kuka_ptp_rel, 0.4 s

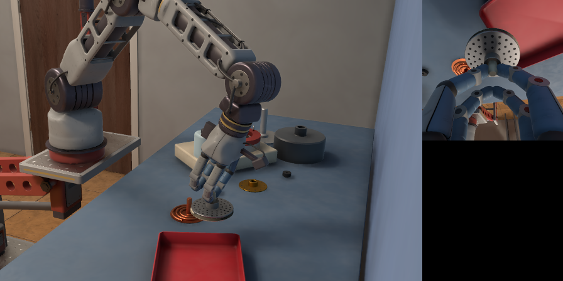R joints 27 43 74 -6 83 74, 821 -291 125, -35 7 -94, -17 -99 -1, 6, tips 18 -10 146, 18 12 146, -18 5 145, -18 -5 145. Torso joints 311. Camera 1111 -1124 551, -30 89 -34, 94 34 4

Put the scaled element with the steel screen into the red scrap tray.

PTP_REL {A1 4.06, A2 7.75, A3 -11.22, A4 -1.32, A5 3.00, A6 -4.10}
GRIP(0.0)
